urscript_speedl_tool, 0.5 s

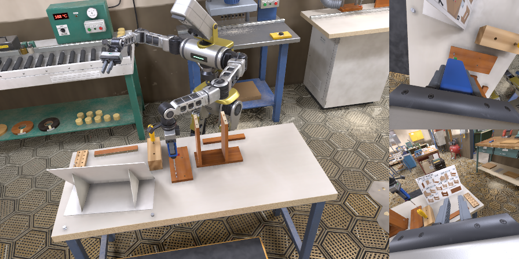R -537 781 1558, -21 36 -91, -97 0 23, 20. L -173 975 1120, 0 100 0, -14 0 99, 42. Base. Camera 1194, -4 62 79, 100 7 0

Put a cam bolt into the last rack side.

speedl(in_tool([0.000, 0.000, 0.000, 0.00, 0.00, 0.00]), a=5) # right
rq_move(210) # right
speedl(in_tool([-0.002, 0.000, 0.021, 0.00, 0.00, 0.00]), a=5) # left
rq_move(181) # left
set_base([0.000, 0.000, 0.000])
